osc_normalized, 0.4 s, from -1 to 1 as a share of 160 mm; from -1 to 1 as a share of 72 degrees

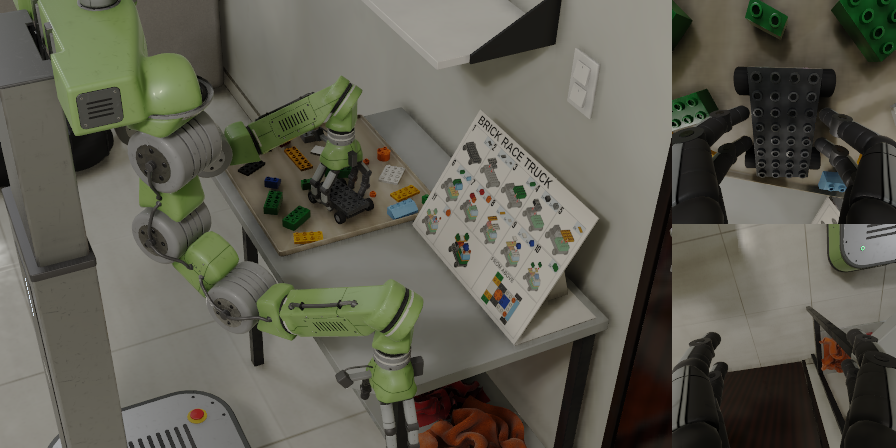R 312 -529 101, 0 0 -100, 14 99 0, 126, tips 18 -74 147, 18 74 147, -18 74 147, -18 -74 147. L 541 174 36, 0 0 -100, 97 23 0, 71, tips 18 44 146, 18 -44 146, -18 -44 146, -18 44 146. Base. Camera -258 -1593 1439, 32 73 -61, 91 -41 0

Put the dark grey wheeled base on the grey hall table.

[0.000, 0.000, 0.000, 0.000, 0.000, 0.000, -1.00, 0.000, 0.000, 0.000, 0.000, 0.000, 0.000, 0.000, 0.000, 0.000, 0.000, 0.000, 0.000, 0.001, -0.001, -0.015, 0.000, 0.000, 0.000, 0.31, 0.000, -0.084, 0.004, 0.000, 0.132, 0.001, 0.000, 0.132, 0.002, 0.000, -0.134, 0.001, 0.000, 0.000, 0.000]
